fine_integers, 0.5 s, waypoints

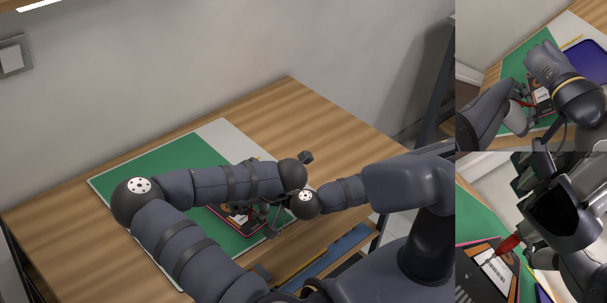R 608 68 836, 73 24 -64, 46 51 73, 0, tips 35 65 102, 20 42 63, 5 40 64, -10 38 59, -22 37 55. L 468 80 851, -4 0 -100, -87 -50 4, 0, tips 19 -34 106, 20 -54 108, 7 -45 62, -10 -43 56, -22 -42 51. Base. Camera -283 470 1796, 69 -31 -66, -39 -92 2
60796,6805,83639,10440,21532,7868,0,3463,6505,10217,2009,4227,6327,540,4032,6428,-968,3796,5879,-2198,3734,5454,46786,7971,85149,27024,-15601,-618,45,1854,-3420,10625,1995,-5382,10763,657,-4549,6239,-986,-4301,5629,-2226,-4152,5082,0,0,0

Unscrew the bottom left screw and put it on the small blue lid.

60829,6813,83603,10442,21537,7864,0,3454,6522,10219,2024,4182,6397,537,3997,6424,-971,3801,5872,-2169,3741,5470,46623,7978,84934,28597,-12237,-579,0,1778,-3937,10320,2017,-4748,10436,657,-4501,6283,-995,-4304,5663,-2173,-4163,5169,0,0,0
